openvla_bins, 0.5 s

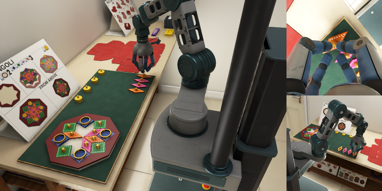R 4 -150 1223, 4 81 59, -28 57 -77, 19, tips 0 -19 158, 19 0 157, 0 19 158, -19 0 158. Base. Camera 665, -4 -81 -59

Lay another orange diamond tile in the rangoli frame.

129 146 142 128 128 128 30 128 128 128 128 128 128 128 128 128 128 128 128 128 128 128
